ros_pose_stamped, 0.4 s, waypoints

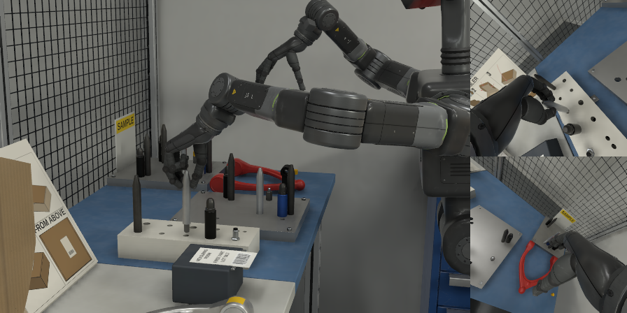R 453 -274 315, 0 0 -100, 100 -1 0, 96, tips 15 -12 123, 21 106 124, 4 106 125, -13 107 122, -28 104 102. L 570 238 172, 0 0 -100, -100 9 0, 11, tips 15 -33 124, 24 -58 125, 6 -59 125, -10 -40 61, -21 -40 55. Base. Camera 157 1599 562, 21 -95 -23, -98 -22 0
right_pose: {position: {x: 0.4532, y: -0.2737, z: 0.3152}, orientation: {x: -0.710, y: -0.704, z: -0.001, w: 0.001}}
right_gripper: {position: 0.0960}
right_thumb: {thumb_x: 0.0149, thumb_y: -0.0121, thumb_z: 0.1231}
right_index: {index_x: 0.0211, index_y: 0.1057, index_z: 0.1242}
right_middle: {middle_x: 0.0039, middle_y: 0.1063, middle_z: 0.1253}
right_ring: {ring_x: -0.0125, ring_y: 0.1067, ring_z: 0.1216}
right_little: {little_x: -0.0282, little_y: 0.1044, little_z: 0.1022}
left_pose: {position: {x: 0.5703, y: 0.2379, z: 0.1716}, orientation: {x: 0.675, y: -0.738, z: 0.001, w: 0.001}}
left_gripper: {position: 0.0107}
left_thumb: {thumb_x: 0.0153, thumb_y: -0.0331, thumb_z: 0.1243}
left_index: {index_x: 0.0238, index_y: -0.0584, index_z: 0.1247}
left_middle: {middle_x: 0.0060, middle_y: -0.0593, middle_z: 0.1254}
left_ring: {ring_x: -0.0099, ring_y: -0.0402, ring_z: 0.0608}
left_little: {little_x: -0.0208, little_y: -0.0397, little_z: 0.0550}
base: {forward: 0.0000, left: 0.0000, turn_left: 0.000}

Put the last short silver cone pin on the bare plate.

right_pose: {position: {x: 0.4527, y: -0.2742, z: 0.3152}, orientation: {x: -0.710, y: -0.704, z: -0.001, w: 0.002}}
right_thumb: {thumb_x: 0.0149, thumb_y: -0.0120, thumb_z: 0.1231}
left_pose: {position: {x: 0.5124, y: 0.1601, z: 0.1887}, orientation: {x: 0.707, y: -0.707, z: 0.001, w: 0.001}}
left_gripper: {position: 0.0000}
left_thumb: {thumb_x: 0.0163, thumb_y: -0.0481, thumb_z: 0.1193}
left_index: {index_x: 0.0227, index_y: -0.0514, index_z: 0.1228}
left_middle: {middle_x: 0.0060, middle_y: -0.0513, middle_z: 0.1214}
left_ring: {ring_x: -0.0098, ring_y: -0.0411, ring_z: 0.0572}
left_little: {little_x: -0.0211, little_y: -0.0404, little_z: 0.0525}
base: {forward: 0.0000, left: 0.0001, turn_left: 0.000}
